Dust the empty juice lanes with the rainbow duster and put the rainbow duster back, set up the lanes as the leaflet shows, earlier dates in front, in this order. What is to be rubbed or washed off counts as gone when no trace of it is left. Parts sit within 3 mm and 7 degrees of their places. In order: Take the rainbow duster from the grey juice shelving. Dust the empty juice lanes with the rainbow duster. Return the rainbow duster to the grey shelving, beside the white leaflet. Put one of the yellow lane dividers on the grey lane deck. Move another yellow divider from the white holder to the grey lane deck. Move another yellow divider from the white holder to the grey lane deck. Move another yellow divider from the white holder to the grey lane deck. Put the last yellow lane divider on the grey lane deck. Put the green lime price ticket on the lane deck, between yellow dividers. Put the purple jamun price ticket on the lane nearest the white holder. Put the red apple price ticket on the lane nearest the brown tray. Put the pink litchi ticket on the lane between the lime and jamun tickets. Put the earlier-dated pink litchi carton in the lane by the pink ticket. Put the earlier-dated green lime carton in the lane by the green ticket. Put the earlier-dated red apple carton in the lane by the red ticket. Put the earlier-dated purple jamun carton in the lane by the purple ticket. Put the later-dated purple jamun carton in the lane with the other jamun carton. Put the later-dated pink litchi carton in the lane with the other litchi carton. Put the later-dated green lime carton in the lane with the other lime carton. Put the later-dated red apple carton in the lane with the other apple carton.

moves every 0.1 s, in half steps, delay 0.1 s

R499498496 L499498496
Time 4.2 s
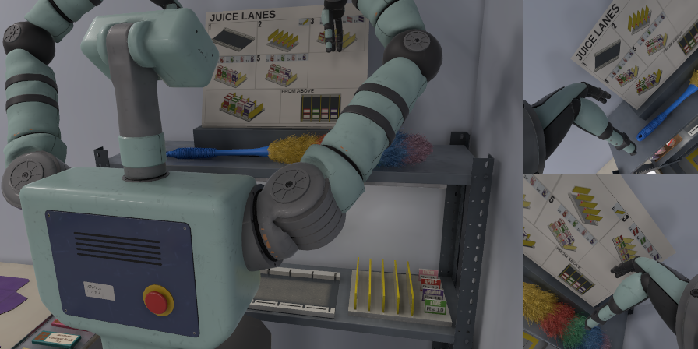C517 R538500499500600500529500596081t513490603i518589604m503590605e559505429 L450494505500600500471500404081t513510603i518411604m503411605e384493471

B496499505
B486496517
B474491532
B462486546
B453483557
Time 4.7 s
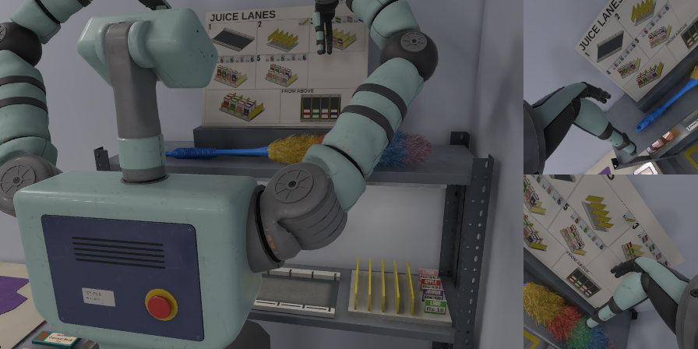C517 R531501499500600499522501597081t513490603i518589604m503590605e558505427 L444495499500600499478499403081t513510603i518411604m503411605e380493460

R502490475 L502490475 B447481564
B445480567
R505502505 B447480565
B452482559
B460485549
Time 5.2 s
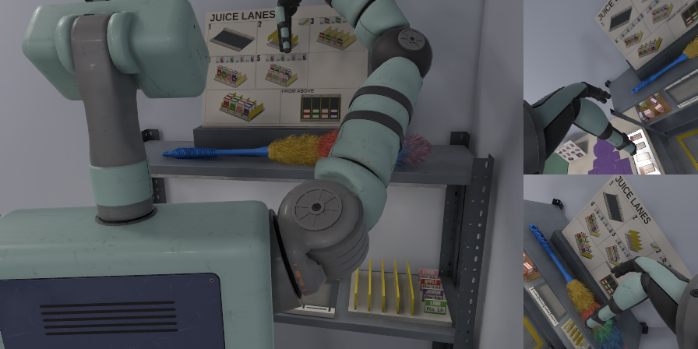C517 R509500479500600500498500600081t513490603i518589604m503590605e553505422 L425493457500600501502501400081t513510603i518411604m503411605e373493411

B470489536
B483494521
hold
hold
hold
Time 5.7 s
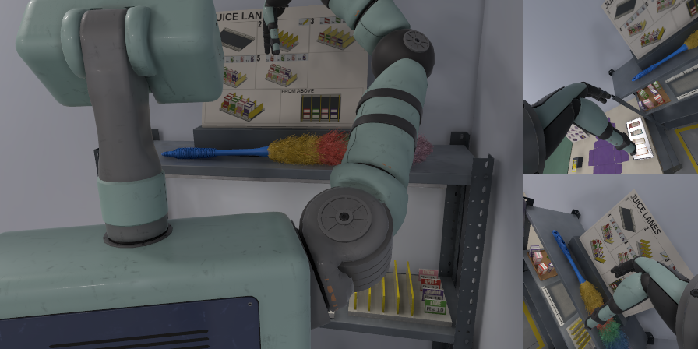C517 R504500473499600500489500599081t513490603i518589604m503590605e551505419 L422493444500600500511500401081t513510603i518411604m503411605e374493388

hold
hold
hold
hold
hold
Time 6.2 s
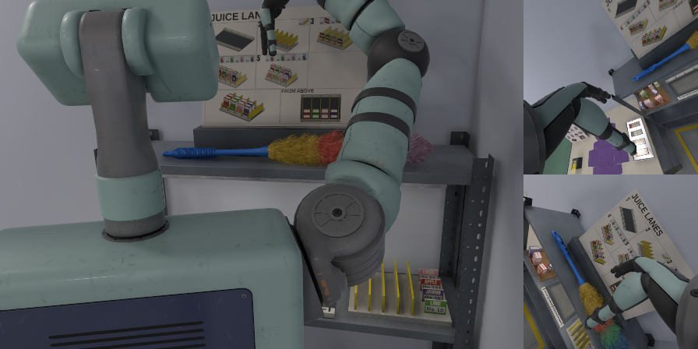C517 R503500475500600500489500599081t513490603i518589604m503590605e551505419 L421494445500600500511500401081t513510603i518411604m503411605e374493387

hold
hold
R492512510502502508500t500505501i500495501m500495500 L509512527500504502500t500495501i500505501m500505500
R487526515504506517500t500510501i500490501m500489500 L522524548501508504500t500490501i500510501m500511500
R486540526506510525500t500511501i500488501m500488500 L535534566501510504500t500489501i500512501m500512500
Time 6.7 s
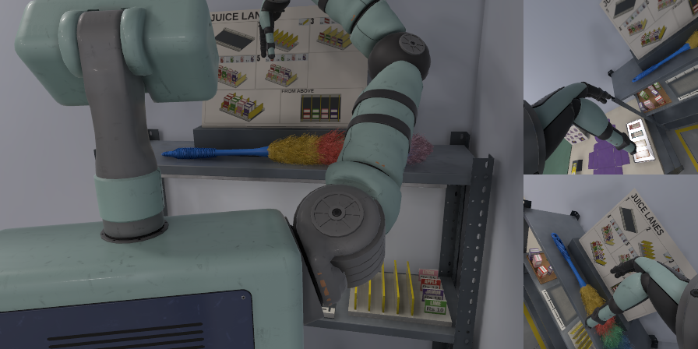C517 R502503476495600501490499600081t513492604i518586605m503587605e552506419 L422496450499600500509500400081t513508604i518414605m503413605e375494390

R483550533508510531500t500513500i500488500m500488500 L540542579501510506500t500487500i500512500m500512500
R484554535508510533500t500512500i500489500m500488500 L541548585501510506500t500489500i500510500m500511500
R481552533508510533500t500511500i500489500m500488500 L539552585501512506500i500504500m500503500
R479552532508510531500t500502500i500499500m500498500 L535554582503512505500t500498500m500501500
R479552530508510531500t500510499i500495499m500498499 L534556580505512505500t500496500i500502500m500501500
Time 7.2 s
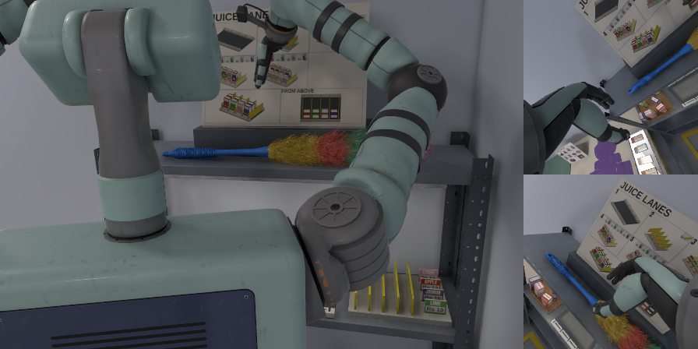C517 R496517487467594510502490600046t513509605i518568606m503569605e560518423 L433509473494600500499500400051t513492605i518429606m503428605e385501406

R478552528508510533500t500501500i500498500m500498500 L534558578505512505500t501485498i500510499m500506499
R480552528508510533500t500504500i500495500m500495500 L533560576505514505500t500499500i500501500m500502500
R484554529508510533500t500502500 L535562574507514504500i500499500m500501500
R484554529508510533500t500509499i500494499 L533566574510512506500i500496500
R484554529508508533500t501521495i500487497m500494498 L532568572510512506500
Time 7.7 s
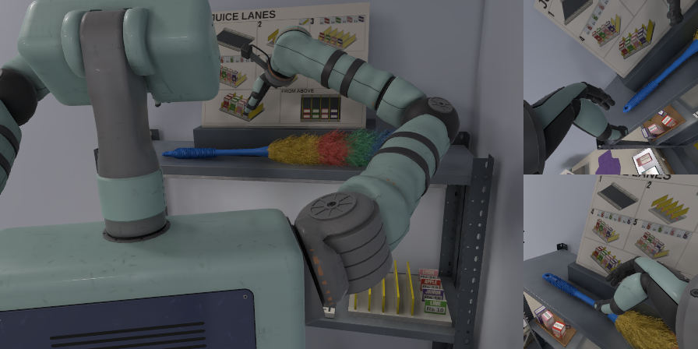C517 R490532496442579521516486598038t513514604i518564605m503565605e567532425 L443527495489599504487503401046t513488604i518431605m503430605e397513419

R486554526508508533500t500503500i500497500m500498500 L531568569509514504500
R487554524506508533500t500494501i500504501m500500501 L529568561509512504500
R487552522506508532500m500502501 L526564553509512504500
R490542519506506525500 L519554543509510504500
R493530512505504519500 L514544532509508504500
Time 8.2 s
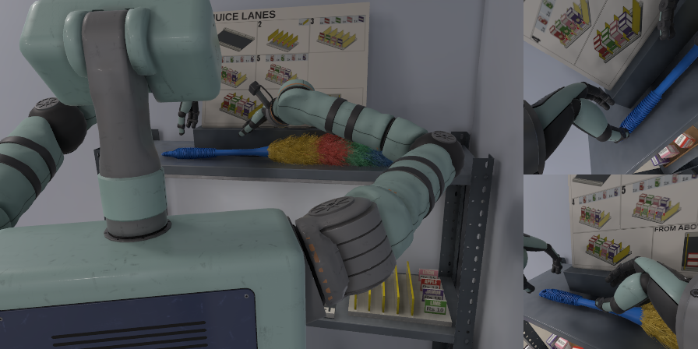C517 R487547505423556530527486595034t513517604i518563605m503563605e571546426 L451546514486598512475508404048t513491605i518430605m503430605e412526426

R495514503503502512500 L506524515
hold
Li500497500m501494502
Lm501494502
Li501496500m501492502
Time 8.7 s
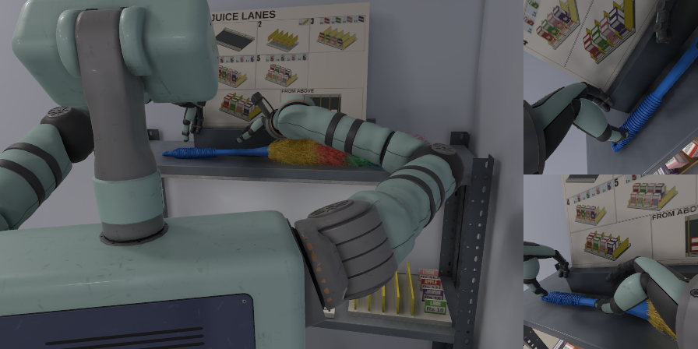C517 R486549505420550532529487595036t513515604i518564605m503563605e571552427 L453549516485597517472512405044t513491605i517433605m503436604e417530427

Lm501490502
R500500508 Li501494500m501489502
R501500512 Li500493501m501488503
Lm501487503
Li500493500m501487502
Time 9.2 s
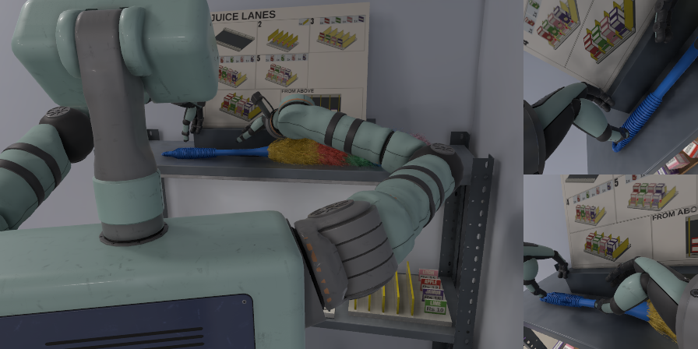C517 R486549505420550532530486595035t513515604i518564605m504562605e571552427 L453549516485597517472513405045t513491605i518432606m503435605e417530427

Lm501486501
Rm500502500
Lm502485501
R500502508e502470493 Li500494500
Re503444489 Lm502484501
Re501440487
Re499446488 Li500494499m502483500
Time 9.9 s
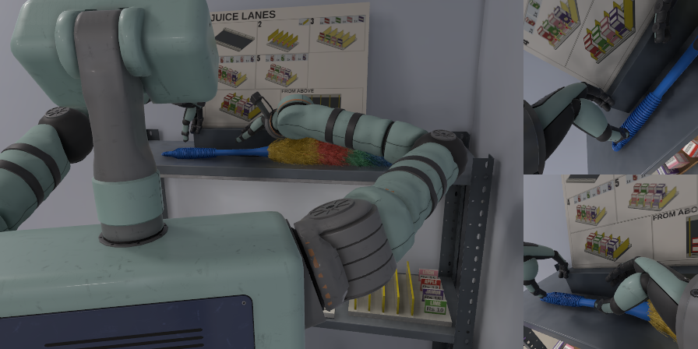C517 R485549505420550532530486595036t513515604i518564605m504564605e571546426 L452549516485597517473513405046t513491605i518431606m504434605e417530427

Rm500501501e495448489
Re493450489 Lm501482500
Re494464491
Lm501481501
Rm500499499
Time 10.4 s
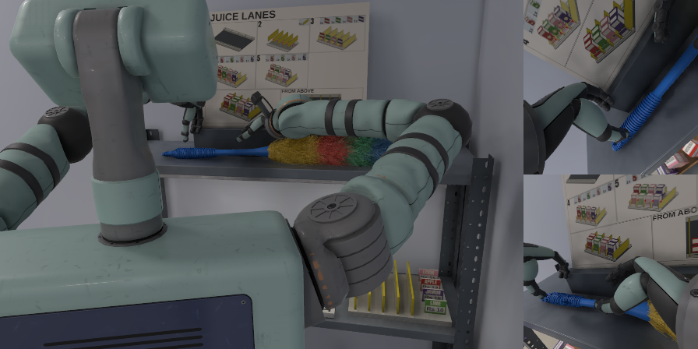C517 R486549505420550532529486595037t513515604i518564605m504565606e570533423 L452549515485597517473513405047t513491605i518430605m504433605e417530427

L503510512m501481500
Lm501480500
hold
R503516512 L503522512m501479500
R503530512 L505538513
R503538514 L506552515m501479500
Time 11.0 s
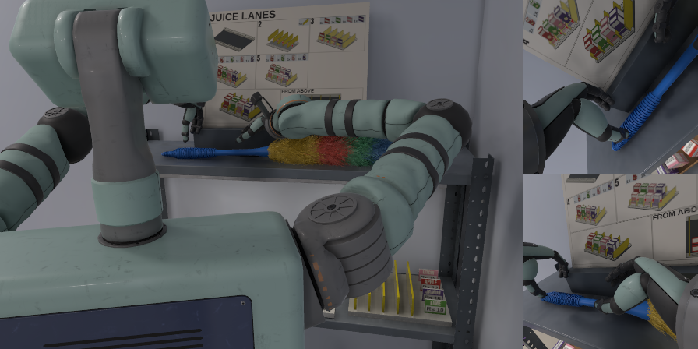C517 R485550505420550532529486595036t513515604i518564605m504564605e570533423 L452549515485597518473513405048t513491605i518429605m503432605e416531427

R505540519 L505564519492502500500i500498500m503481500
R506542523 L504574526i500501501
R502498524 L503508528496500501500t500501500i500503501m504484501
Li500503500m506488502
L504510526t500501500i500503500m505487501
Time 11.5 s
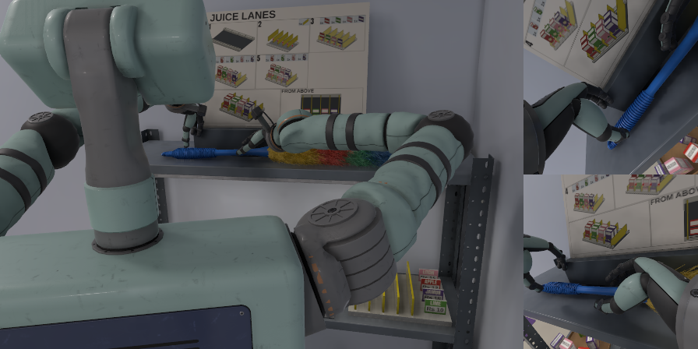C517 R485555504420550533529486595036t513515604i518564605m504564605e570537424 L453550514485596525473520406053t513491605i518426605m501425605e411532428

Lm505481501
Li500498500
R505506513m499504501 L498520515
R507512513m499504501 L483520516488502501500m504480501
R507516513m499505501 L468524520484500502500
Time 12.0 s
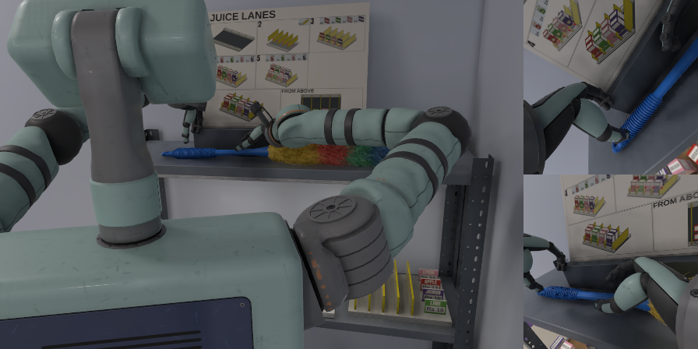C517 R485554505420550532530486595035t513515604i518564605m504561605e571536424 L452549515485596523473519405049t513492605i518429605m505431605e411531428

R505518513498498500500 L453534528482498500500m503481501
R501518514 L452546532482498500500m501481500
R498518515 L471550526m497500499
R501518512m500506500 L488542511494500501500m495513499
R504518509498496500500m500508500 L497538503m495515499
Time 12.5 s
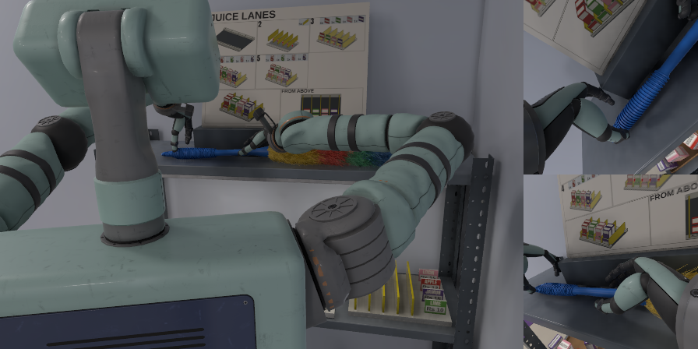C517 R486558505420550532529486595034t513515604i518564605m504560606e572538423 L444557519485598513473509404058t513492605i518430605m508413606e411535429

R504518509m499509500 L502528500m498510499
Rm499510500 L500514502m499505500
Rm498510499
Rt500505500i500495500m499497500 Lt502503500m500501500
Rm499496500
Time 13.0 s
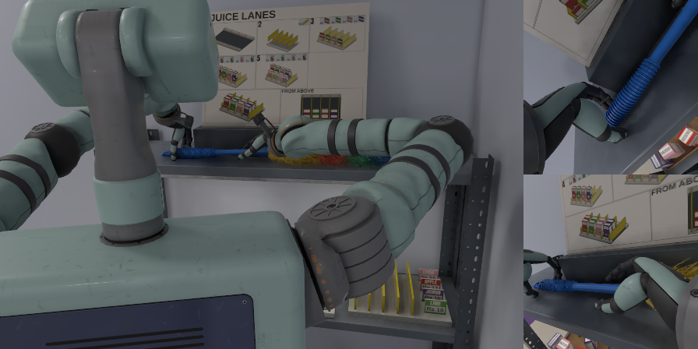C517 R486560505420550532528485595035t513515604i518564605m505561605e572540424 L444562518484598512473508404048t511489604i518429605m503428605e408537430

Rt500505500i500495500 Lt502504501
Rt500505500i500494500m499496501 Lt503504501
Rt500504500i500495500m499497501 Lt503503501
Rt500504500i500494500m499496501 Lt504503500
Rt500505500i500494500m500495500
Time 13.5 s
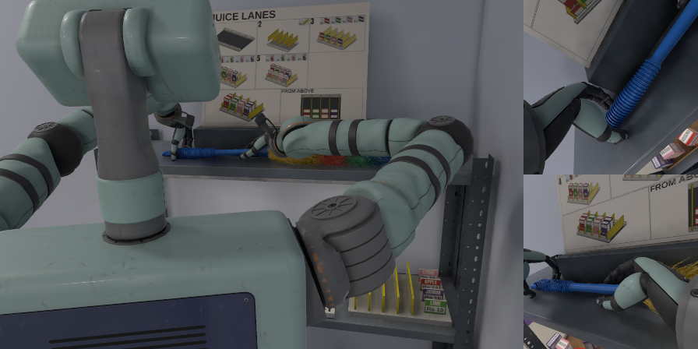C517 R487560506419550531528486595019t513522605i518556606m504552605e572540424 L444562519484598511473507404050t511492605i518429605m503429605e408537430

Rt500505500i500494500m500495500
Rt500505500i500494500m500495500 Lt505502500
Rt500505500i500499500m500495500 Lt505501501
Rt500505498i500495498m500499499
Rt501512496i499491496m500498498 Lt506501501
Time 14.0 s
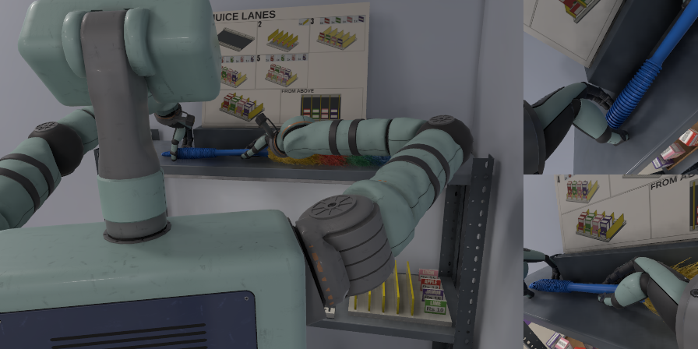C517 R487561507419550531528487595008t513526605i518550606m503544606e572539424 L444562519484598511473506404052t511493604i518429605m503429605e408537430

Rt502517493i499486494m500497497
Rt503517494
R494494499500500502500t503518494i499486495m500497499
R486486501501500504500t503517494 Lt506501500
R479478505502500508500
R475476506502500508500i500484494m500498499
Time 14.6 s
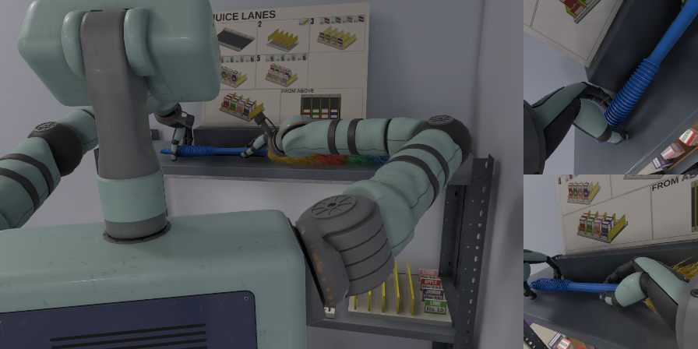C517 R486560507419549531528487595003t512530604i517550606m503541603e571540424 L444562519484598511473506404051t512493604i518429605m503429605e408537430

R474478504502500508500 Lt503496500i500505500m500505500
R476476504504500507500 Lt501490500i500510500m500510500
R476476504504500507500t504518493i498484493m501498499 Lt501495500i500503500m500501500
R479478505502500508500 Lt502488499i500505499m500502499
R483482504501500506500t505518493i497483493e488498509 Lt502491500i500500499m500498500
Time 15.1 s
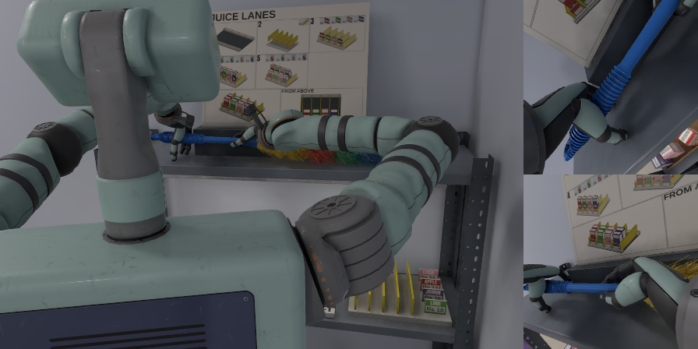C517 R480553508415543532529487595001t511530604i520549606m503539602e568540427 L444562518484598511473507404044t511492604i518436605m504436605e408537430

R488490503e493494504 Lt502490500i500502500m500502500
R494494499 Lt502492500i500502500m500502500
hold
L498508500502500500500t502492500i500503500m500502500
Lm500502500
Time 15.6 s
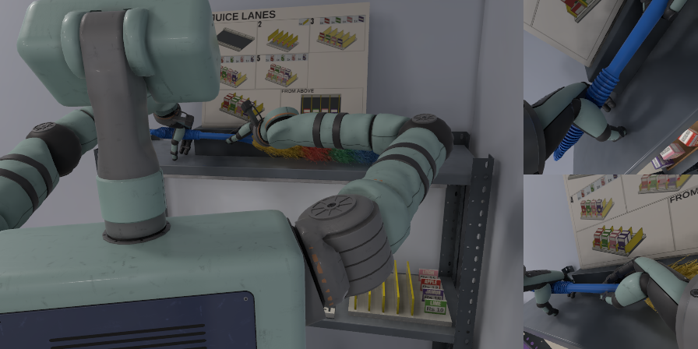C517 R477552509415541533530487595002t511530604i518549606m504539603e566539428 L444562519485598511473507404037t511486604i518438605m504436605e407537430

L499508502t502492500i500502500m500502500
Rt507518493 Lt503491499i500503500m500503500
Lt503490499i500504500m500503500
Lt503489498i500505499m500504499
Lt503489498i500505499m500504499
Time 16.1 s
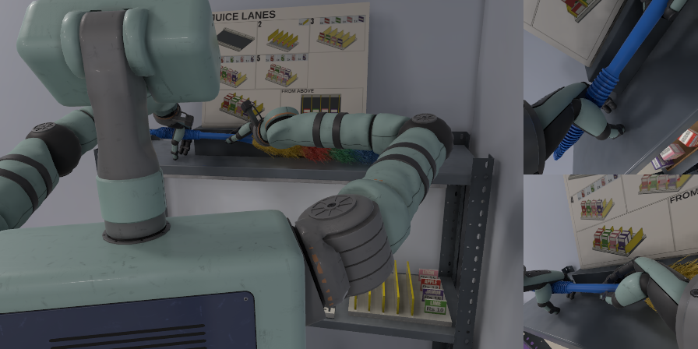C517 R477552509415541533530487595002t512530604i518549606m504539603e566539428 L444562519485598512473507404028t511481604i518442605m504439605e407537430

Lt503489498i500505499m500504499
Lt502491498i500504499m500504499
Lt502492499i500504499
Lt502492499i500505499m500504500
R497494497501498504500 Lt501492498i500505499
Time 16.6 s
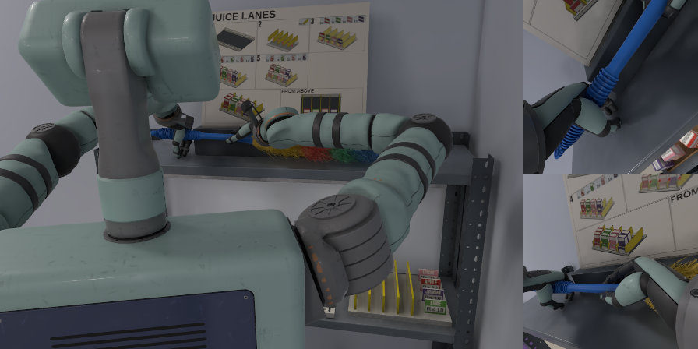C517 R477552509415542533530487594002t512530604i518549606m504539603e566539428 L444563519485598512473508404011t513470601i518448603m504445604e407537430

Rt508519493m500498499 Lt501493498m500503500
Lt501493498i500503499
Lt501494498m500502499
hold
hold
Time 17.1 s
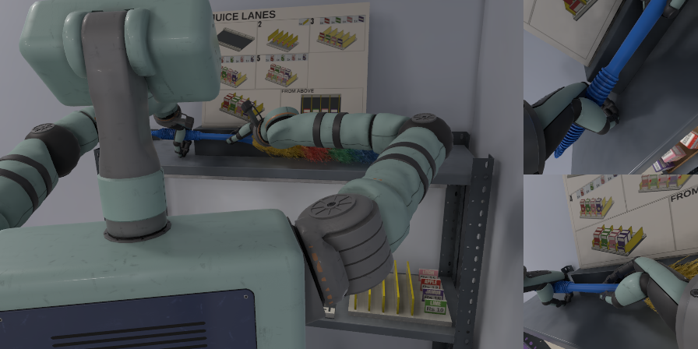C517 R478552510415542532530487595002t512530604i518549606m504539603e566539428 L444563520485598512473508404000t513463600i518454602m504449603e406538430

hold
hold
hold
hold
Rt509518492m500497498
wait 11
Rt510518493
hold
hold
hold
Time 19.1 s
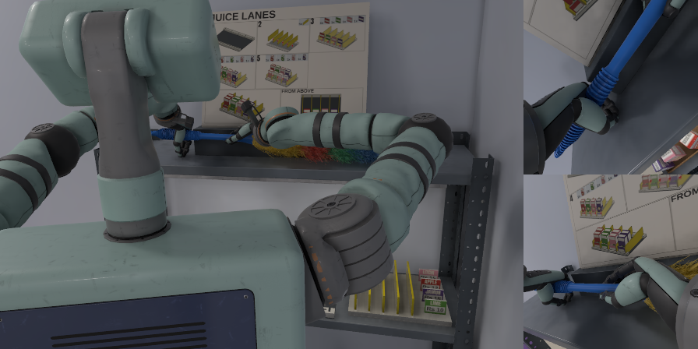C517 R478552509415542532530487595002t513529604i518549606m504539602e566539428 L444563520485598512473508404000t513463600i518454602m504449603e406538430

hold
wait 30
R493488487502498508500 L495490489505498503500
R492484483 L494484485507498502500
Ri499482492 Lt501493498i499505499m500504500
R494492493 L496498493
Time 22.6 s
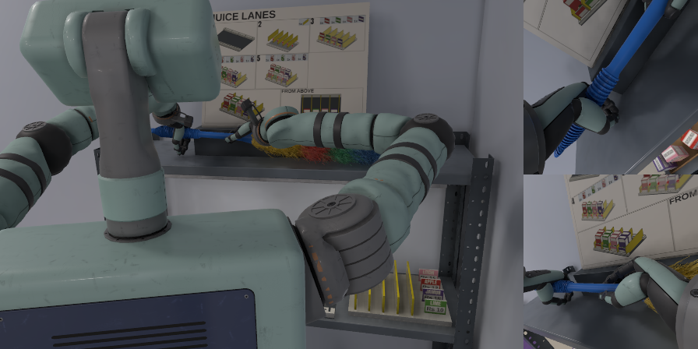C517 R477551508415541532530487595002t513529604i518549606m504539602e567539428 L443561518485598515473511404000t513463600i518454602m504449603e403537429

Lt501494499
R495492495503498505500 Lt501502502i500500501m500499501
Rt509519492i491482491 Lt500509504i501495502m500495502
hold
R499496496500500500500 L497496495500500500500
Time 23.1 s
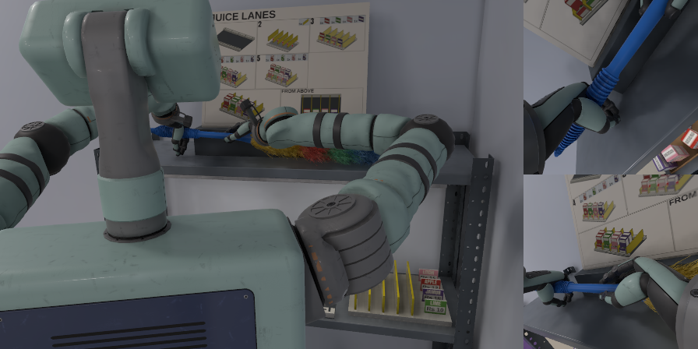C517 R477551508414540533530487594002t512529604i522549606m504538602e567540428 L443561518485598515473511404004t513467603i517452604m504450604e402537429

L497496495
R497496497i500483493
hold
hold
Lt501494498i500503499m500502499
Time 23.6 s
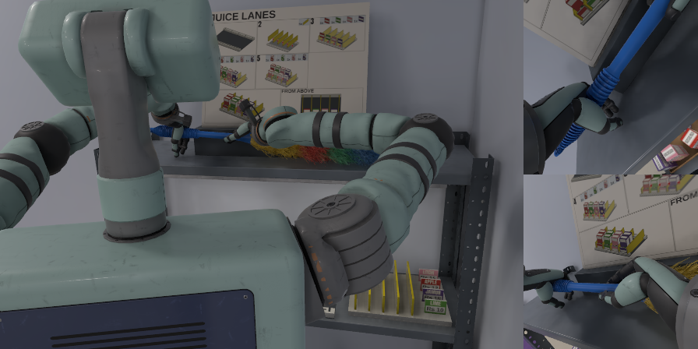C517 R477551508415541533530487595001t514529604i513548605m504538602e567539428 L443561518485598515473510404010t513471604i518450605m504448605e402536429

Lt502486495i499508497m500504498
Lt502483493i499510496m500505498
Lt502487495
Rt507519493 Lm500503499
Lt501500501i500501501m500500501
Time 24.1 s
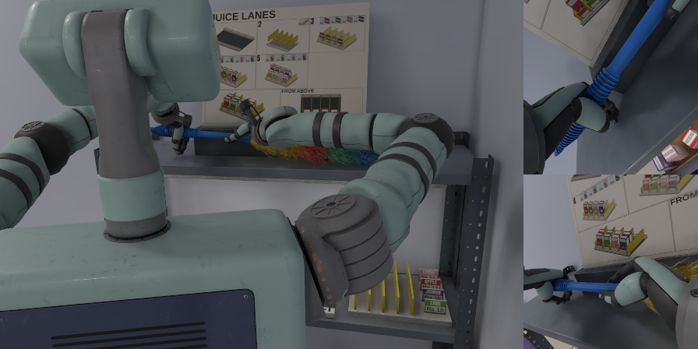C517 R477551508415541533530487595001t514530604i514548605m504538602e567539428 L443561518485598515473510404000t513462601i517455603m504453603e402536429

Lt500507503i500496502m500497502
Lt500507502m500496502
Lt500504501
Rt506518493i503483493m500499500 Lt501493497i500504498m500501499
Lt502485494i500509496m500505498
Lt502485494i500509496
